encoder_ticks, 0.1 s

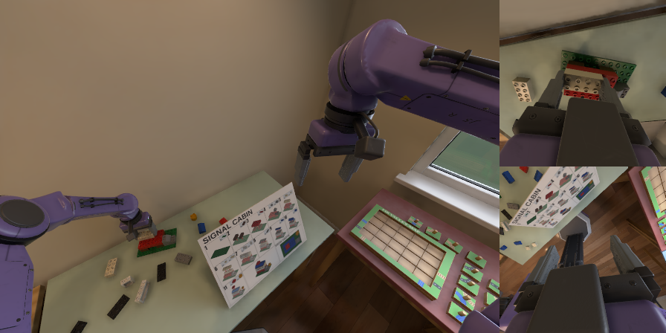R joints 152 50 65 110 -1 -127 101, 372 -197 520, 0 0 -100, 0 -100 0, 94. L joints 109 31 10 72 -20 -45 21, 547 407 64, 1 0 -100, 17 -99 0, 63. Torso joints 825. Base. Camera 129 -12 770, 76 -8 -65, -11 -99 0
3782,2617,2792,3297,2040,599,3198,94,3283,2397,2166,2869,1823,1532,2284,63,825,0,0,2048

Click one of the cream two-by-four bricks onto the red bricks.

3776,2607,2792,3286,2039,600,3194,94,3269,2398,2172,2859,1826,1534,2278,53,824,0,0,2048
